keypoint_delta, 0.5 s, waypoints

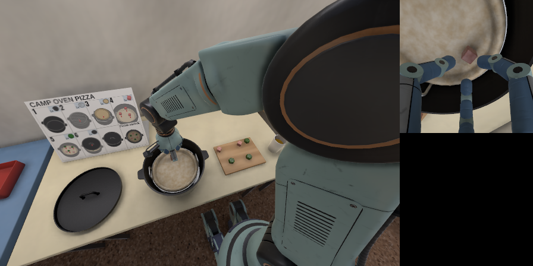R -114 497 280, -1 100 1, -37 -1 93, 35, tips 0 -26 147, 22 13 147, -22 13 147. Base. Camera 619, 0 79 61, 100 0 0

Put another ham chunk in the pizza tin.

R599466535515499500490500497t500499500i501500500m499500500 B500500500
